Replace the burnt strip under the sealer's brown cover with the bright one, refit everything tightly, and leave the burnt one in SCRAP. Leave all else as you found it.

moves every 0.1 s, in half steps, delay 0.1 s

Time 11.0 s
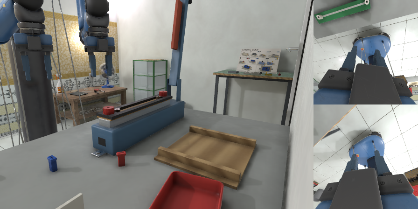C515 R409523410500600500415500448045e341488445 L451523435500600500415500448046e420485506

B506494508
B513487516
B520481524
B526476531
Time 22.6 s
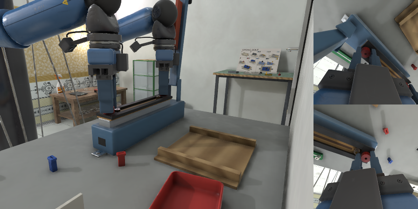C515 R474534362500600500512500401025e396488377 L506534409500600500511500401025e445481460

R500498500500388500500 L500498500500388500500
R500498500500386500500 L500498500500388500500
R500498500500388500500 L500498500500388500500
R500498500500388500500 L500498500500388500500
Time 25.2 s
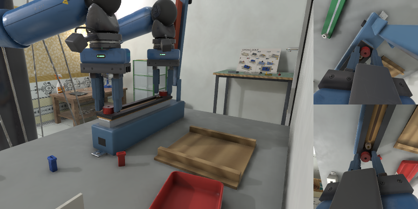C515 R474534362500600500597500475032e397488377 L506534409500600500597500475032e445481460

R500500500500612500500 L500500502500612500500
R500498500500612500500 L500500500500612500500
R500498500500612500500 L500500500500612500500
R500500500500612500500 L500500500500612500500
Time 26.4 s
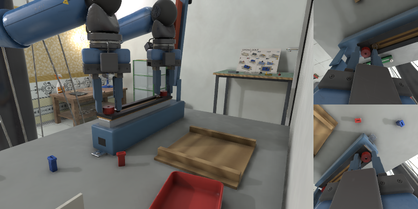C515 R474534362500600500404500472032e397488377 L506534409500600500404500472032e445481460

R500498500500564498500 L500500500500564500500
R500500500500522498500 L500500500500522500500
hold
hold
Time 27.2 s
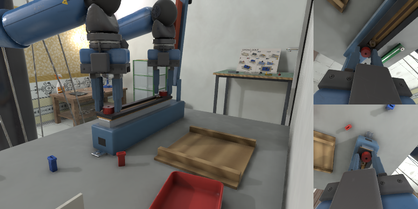C515 R474534362500600500400500501031e396488377 L506534409500600500400500501031e445481460

R500498500500392500500 L500500500500390500500
R500498500500388500500 L500500500500388500500
R500498500500388500494 L500500500500388500500
R500498500500388500500 L500500500500388500496
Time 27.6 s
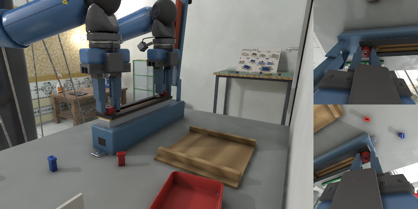C515 R474534362500600500432500427025e396488377 L506533409500600500432500427024e445481460

R500498500500386500500 L500500500500388500500
R500498500500386500500 L500500500500388500500
R500498500500388500500 L500500500500386500500
R500498500500388500500 L500500500500386500500
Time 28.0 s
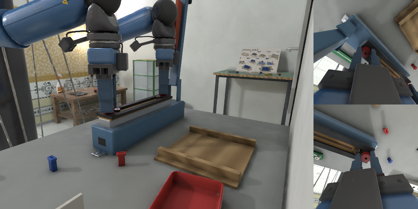C515 R474534362500600500512500401025e396488377 L506533409500600500511500401023e445481460

R500498500500388500500 L500500500500388500500
R500498500500388500500 L500500500500388500500
R500498500500388500500 L500500500500388500500
R502498500500388500500 L500500500500388498500
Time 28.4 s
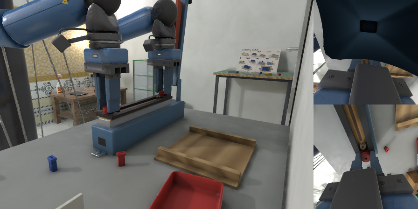C515 R474534362500600500583500444025e396488377 L506533410499600500583500445023e445481460

R502498500500388500500 L500500500500388498500
R502498500500386500500 L500500500500388500500
R502498500500386500500 L500500500500388500500
R502498500500396500500 L500500500500394500500
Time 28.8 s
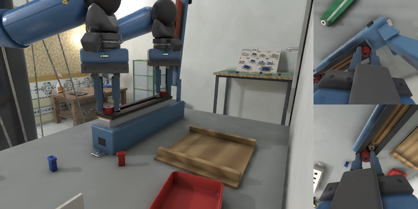C515 R474534362500600500596500527025e396488377 L506533410500600500596500527023e445481460

R502498500500436500500 L500500500500434500500
R502498500500478500500 L500500500500478500500
hold
hold
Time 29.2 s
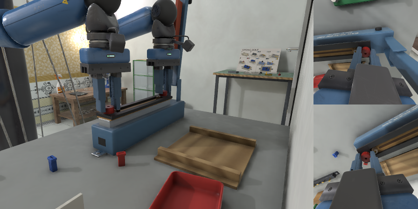C515 R474534362500600500578500563025e397488377 L506533410500600500578500562023e445481460

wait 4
R502498500500504500510 L500502500500504500510
R502498500500514500507 L500502500500514500508
R502498500500552500500 L500502500500552500500
R502498500500592500500 L500502500500592500500
R500500500500610500500 L500502500500608500500
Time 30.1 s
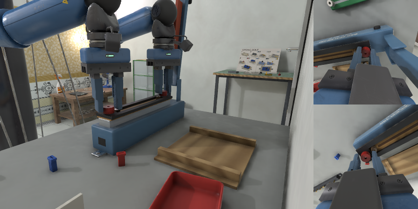C515 R474534362500600500588500547035e397488377 L506533410500600500588500547023e445481460

R498500500500612500500 L500500500500612500500
R498500500500612500500 L500498500500612500500
R498500500500614500500 L500498500500612500500
R498500500500612502500 L500500500500612500500
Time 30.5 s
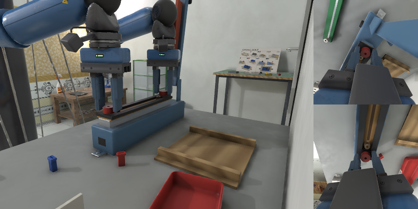C515 R474534362500600500593500465032e396488377 L506534409500600500593500464031e445481460

R500500500500612502500 L500500500500612500500
R500500500500612500500 L500500500500614500500
R500500500500612500500 L500500500500614500500
R500500500500612500500 L500500500500612500500
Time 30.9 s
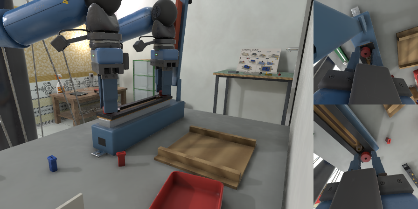C515 R474534362500600500533500406032e397488377 L506534409500600500533500406031e445481460

R500500500500612500500 L500498500500612500500
R499500502500612500500 L500498500500612500500
R499500502500612500500 L500500500500612500500
R500500500500612500500 L500500500500612500500
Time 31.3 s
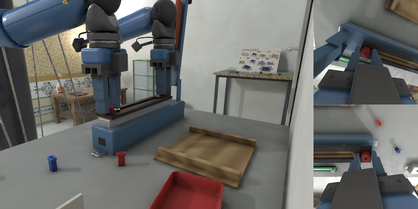C515 R474534362500600500450500413032e396488377 L506534409500600500450500414031e445481460

R500500500500612500500 L500500500500612500500
R500498500500614500500 L500500500500612500500
R500498500500606500500 L500500500500604500500
R500500500500564500500 L500498500500564500500
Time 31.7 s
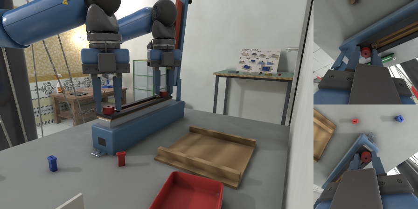C515 R474534362500600500402500482032e396488377 L506534409500600500402500482031e445481460

R500500500500520500500 L500498500500522500500
hold
R500500500500500500500
hold
R498498500500500500489 L498500500500500500489
R498498500500496500500 L498500500500498500500
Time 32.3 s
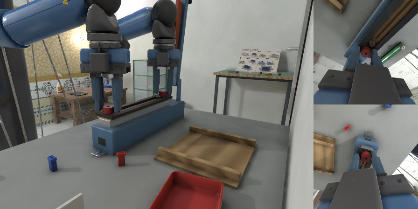C515 R474534362500600500401500511032e396488377 L506534409500600500401500511031e445481460

R500500500500486500500 L500500500500486500500
R500500500500448500500 L500500500500448500500
R500500500500408500500 L500500500500408500500
R500500500500392500500 L500498500500390500500
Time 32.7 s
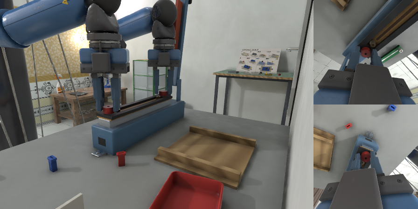C515 R474534362500600500400500501025e396488377 L506534409500600500400500501031e445481460

R500500500500388500500 L500498500500388500500
R500498500500388500496 L500500500500388500500
R500498500500388500500 L500500500500388500500
R500498500500388500500 L500500500500388500496
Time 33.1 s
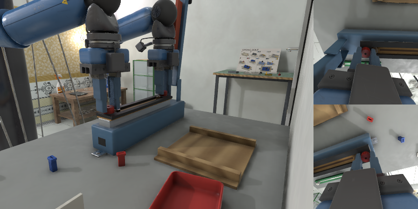C515 R474534362500600500440500420023e396488377 L506534409500600500440500420024e445481460

R500498500500386500500 L500500500500388500500
R500498502500386500500 L500500500500388500500
R500498502500388500500 L500500500500386500500
R500498502500388500500 L500498500500386500500
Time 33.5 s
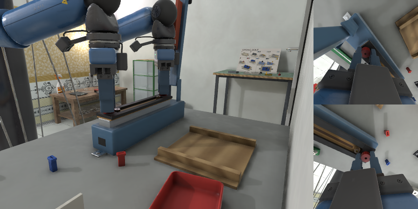C515 R474534362500600500522500403023e396488377 L506534409500600500522500402023e445481460

R500498502500388500500 L500498500500388500500
R500498502500388500500 L500498500500388500500
R500498502500388500500 L500498500500388500500
R500498502500388500500 L500498500500388500500
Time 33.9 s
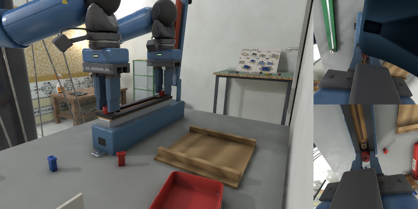C515 R474534362500600500583500444023e396488377 L506534410500600500583500444023e445481460

R500498502500386500500 L500498500500388500500
R500498502500386500500 L500498500500388500500
R500498502500396500500 L500498500500396500500
R500498502500436500500 L500498500500436500500
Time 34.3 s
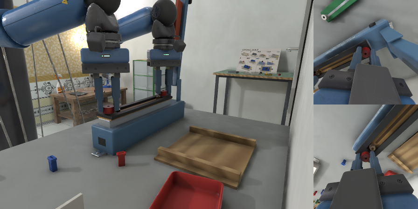C515 R474534362500600500593500538023e396488377 L506534410500600500593500538023e445481460

R499498502500478500500 L500498500500478500500
hold
hold
R499498502500504500510 L500498500500504500510
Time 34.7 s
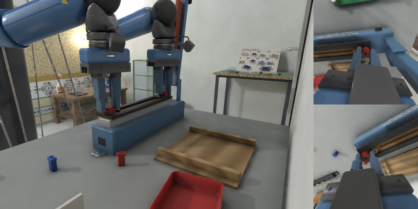C515 R474534362500600500578500563023e396488377 L506534410500600500578500562023e445481460

R499498502500514500508 L500498500500514500508
R499498502500552500500 L500500500500552500500
R499498502500594500500 L500500500500592500500
R499498502500612500500 L500500500500608500500
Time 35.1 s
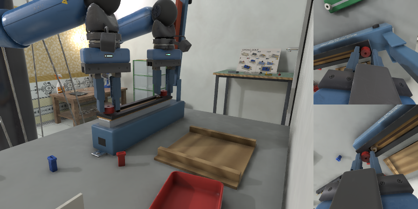C515 R474534362500600500592500539030e396488377 L506534409500600500593500538033e445481460

R500500500500614500500 L499500502500612500500
R500500500500612500500 L499500502500612500500
R500500500500612500500 L500500500500612500500
R500500500500612500500 L500500500500612500500
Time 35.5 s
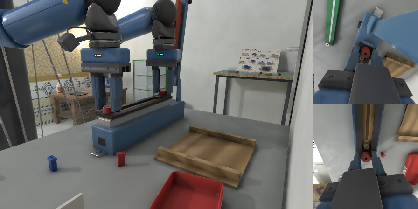C515 R474534362500600500589500454031e396488377 L506534410500600500589500455031e445481460

R500500500500612500500 L500500500500612500500
R500500500502612500500 L500500500500612500500
R500498500502612500500 L500500500500612500500
R500498500500612500500 L500498500500612500500
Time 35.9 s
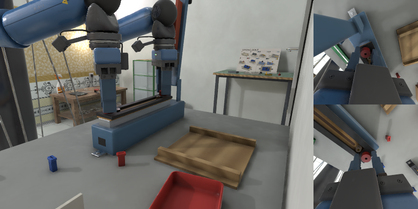C515 R474534362500600500533500406031e396488377 L506534409500600500533500406031e445481460

R500500500500612500500 L500498500500614500500
R500500500500612500500 L500500500500612500500
R498500500500612500500 L500500500500612500500
R500500500500612500500 L500500500500612500500
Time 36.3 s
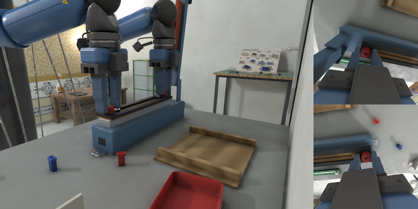C515 R474534362500600500441500420031e396488377 L506534409500600500441500420031e445481460

R500498500500612500500 L498500500502612500500
R500498500500612500500 L498500500502612500500
R500500500500604500500 L500500500500604500500
R500500500500564500500 L500498500500564500500
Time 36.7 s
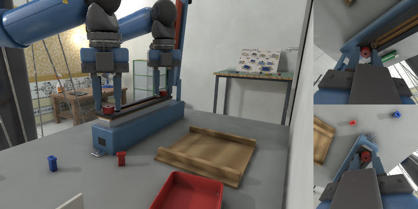C515 R474534362500600500400500492031e396488377 L506534409500600500400500492031e445481460

R500500500500522500500 L500498500500522500500
hold
hold
R500498500500496500489 L500500500500496500489
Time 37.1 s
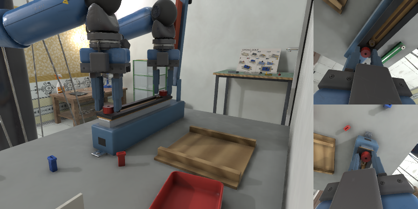C515 R474534362500600500401500511031e397488377 L506534409500600500401500511031e445481460

R500498500500486500500 L500500500500486500500
R500500500500448500500 L500500500500448500500
R500500500500408500500 L500500500500408500500
R500500500500390500500 L500498500500392500500
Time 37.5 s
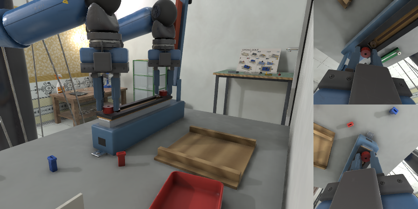C515 R474534362500600500400500492025e397488377 L506534409500600500400500492031e445481460

R500500500502388500495 L500498500500388500500
R500500500502388500500 L500498500500386500500
R500500500500388500500 L500498500500388500494
R500500500500388500500 L500498500500388500500
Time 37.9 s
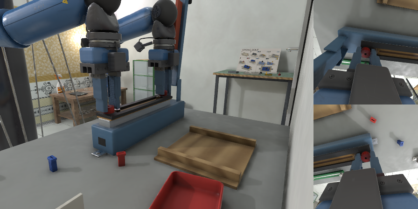C515 R474534362500600500449500414024e397488377 L506534409500600500449500414025e445481460

R500500500500388500500 L500498500500388500500
R500500502500388500500 L500498500500388500500
R500500502500386500500 L500498500500386500500
R500500502502386500500 L500498500500386500500
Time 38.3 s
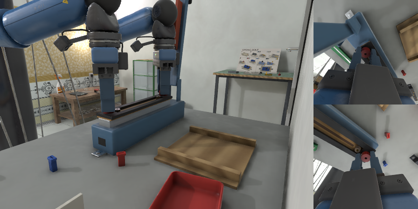C515 R474534362500600500532500405024e397488377 L506534409500600500532500405025e445481460

R500500502502388500500 L500498500500388500500
R500500502500388500500 L500498500500388500500
R500500502500388500500 L500498500500388500500
R500500502500388500500 L500498500500388500500
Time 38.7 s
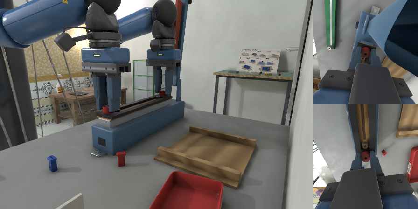C515 R474534362500600500593500463024e397488377 L506534409500600500593500464025e445481460

R500500502500388500500 L500498500500388500500
R500500502500386500500 L500498500500388500500
R500500502500394500500 L500498500500396500500
R500500502500436500500 L500498500500434500500
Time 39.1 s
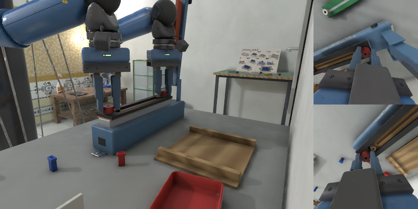C515 R474534362500600500588500547024e396488377 L506534409500600500589500546025e445481460

R500500502500478500500
hold
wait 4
L500496500
hold
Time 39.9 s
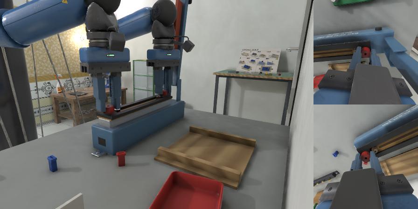C515 R474534362500600500578500563024e396488377 L506534409500600500578500562025e444481460

hold
R500500502500504500510 L500496500500502500510
R500500502500514500507 L500496500500512500507
R500500502500552500500 L500496500500552500500
R498500500500594500500 L500498500500592500500
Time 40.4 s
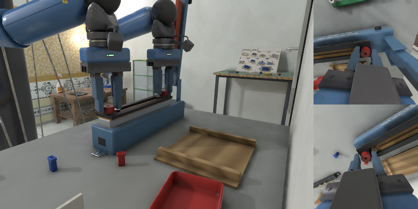C515 R474534362500600500584500555035e396488377 L506533409500600500584500554035e445481460

R498500500500610500500 L500502500500608500500
R500500500500612500500 L498502500500612500500
R500498500500612500500 L498500500500612500500
R500498500500612500500 L500500500500612500500
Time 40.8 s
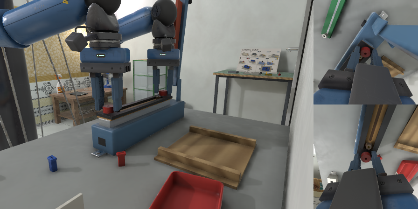C515 R474534362500600500597500475031e396488377 L506533409500600499597500475032e445481460

R500500500500612500500 L500500502500612500500
R500500500500612500500 L500500502500614500500
R500500500500612500500 L500500500500614500500
R500500500500614500500 L500498500502612500500
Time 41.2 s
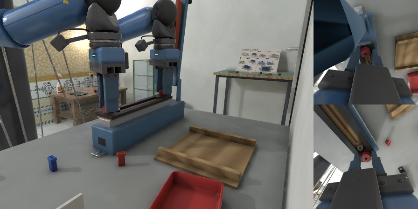C515 R474534362500600500543500410031e397488377 L506534410500600499543500410032e445481460

R500500500500612500500 L500498500502612500500
R500500500500612500500 L500500500500612500500
R500500500500612500500 L498500500500612500500
R500498500500612498500 L498500500500612500500
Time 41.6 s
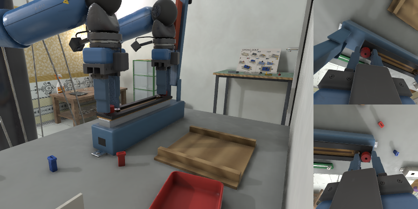C515 R474534362499600500459500409031e397488377 L506534409500600500459500409032e445481460

R498498500500612498500 L500500500500612500500
R498500500500612500500 L500500500500612500500
R500500500500612500500 L500500500500612500500
R500500500500604500500 L500500500500604500500
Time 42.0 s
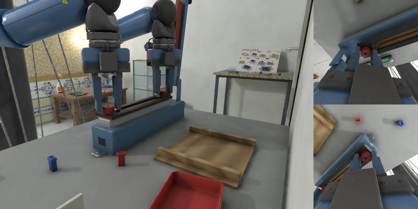C515 R474534362500600500404500472031e396488377 L506534409500600500404500472032e445481460

R500500500500564500500 L500500500500564500500
R500500500500522500500 L500498500500522500500
hold
hold
